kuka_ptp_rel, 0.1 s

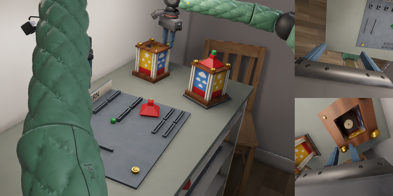R joints 108 54 -102 75 -80 95 -48, 891 -516 167, 0 0 -100, 93 -36 0, 33. L joints 118 59 -90 104 111 -109 49, 687 361 340, 0 0 -100, 0 -100 0, 110. Torso joints 530. Base. Camera 216 852 709, 42 -77 -48, -85 -52 8

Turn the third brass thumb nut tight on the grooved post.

R: PTP_REL {A1 -0.09, A2 0.08, A3 0.13, A4 0.08, A5 -0.09, A6 0.04, A7 -11.86}
